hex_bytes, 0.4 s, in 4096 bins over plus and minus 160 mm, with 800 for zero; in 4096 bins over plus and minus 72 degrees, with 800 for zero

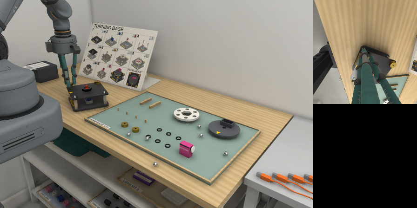R -372 435 1117, 0 100 1, 0 -1 100, 24. Camera 1319, 0 43 90, 100 -1 0

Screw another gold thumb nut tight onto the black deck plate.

7FD7F5852800800800FFD
